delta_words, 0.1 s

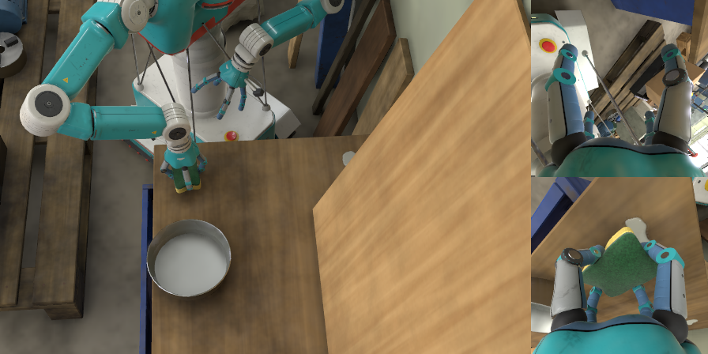R -180 1648 970, 7 100 -4, 98 -6 21, 48, tips 0 -35 124, 39 0 124, 0 27 124, -39 0 124. L -110 1690 1233, -49 83 -27, 11 -25 -96, 126, tips 0 73 123, 73 0 123, 0 -73 123, -73 0 123. Camera 2245, 1 86 50, 100 -1 0

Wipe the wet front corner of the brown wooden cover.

R left 17 down 15 away 12 tipaway 0 close 15t500504499i492500499m500494499r508500499 L right 0
